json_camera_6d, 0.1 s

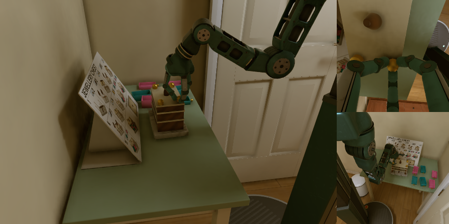R 40 -53 859, 1 87 49, 97 10 -21, 16, tips 0 -16 151, 14 8 151, -14 8 152. Base. Camera 1331, -1 -87 -49
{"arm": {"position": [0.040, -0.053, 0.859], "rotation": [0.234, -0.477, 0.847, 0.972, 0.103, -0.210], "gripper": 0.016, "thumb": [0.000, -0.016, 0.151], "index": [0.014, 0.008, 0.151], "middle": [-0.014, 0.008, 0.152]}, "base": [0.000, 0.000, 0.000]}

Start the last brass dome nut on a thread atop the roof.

{"arm": {"position": [0.040, -0.049, 0.861], "rotation": [0.234, -0.478, 0.847, 0.972, 0.103, -0.210], "gripper": 0.001, "thumb": [0.000, -0.006, 0.146], "index": [-0.001, 0.000, 0.143], "middle": [0.001, 0.000, 0.143]}, "base": [0.000, 0.000, 0.000]}
